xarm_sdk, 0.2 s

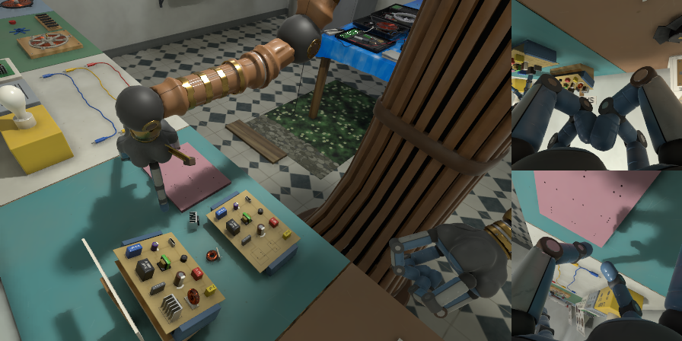R 648 -317 101, -9 -51 -85, 99 -17 0, 24, tips 0 -22 179, 146 0 158, 0 22 179, -146 0 158. L 398 274 138, 73 -26 -63, -18 82 -54, 1, tips 0 8 97, 5 -5 106, 0 -13 125, -9 4 118. Base. Camera 756 315 652, -42 -58 -70, -84 53 6
right.set_servo_cartesian([647.9, -317.1, 100.9, 179.9, 31.3, 80.1])
right.set_gripper_position(106)
right.move_thumb(0.0, -21.8, 178.8)
right.move_index(146.1, -0.1, 157.6)
right.move_middle(0.0, 22.0, 178.6)
right.move_ring(-145.6, 0.2, 157.9)
left.set_servo_cartesian([397.8, 273.7, 137.7, -139.4, 33.6, -142.3])
left.set_gripper_position(5)
left.move_thumb(0.0, 8.0, 97.1)
left.move_index(5.4, -4.6, 106.2)
left.move_middle(-0.1, -12.7, 124.9)
left.move_ring(-9.4, 3.6, 118.1)
base.move(0.0, 0.0, 0.0)

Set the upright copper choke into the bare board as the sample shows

right.set_servo_cartesian([630.5, -313.7, 101.2, 179.9, 31.4, 80.1])
right.set_gripper_position(104)
right.move_thumb(0.0, -22.0, 178.8)
right.move_index(146.0, -0.2, 157.7)
right.move_middle(0.0, 21.7, 178.7)
right.move_ring(-145.0, 0.2, 158.5)
left.set_servo_cartesian([397.3, 273.7, 137.8, -139.4, 33.7, -142.3])
left.set_gripper_position(6)
left.move_thumb(0.0, 12.0, 164.1)
left.move_index(9.4, -0.6, 28.2)
left.move_middle(0.9, -10.7, 26.9)
left.move_ring(-12.4, -2.4, 25.1)
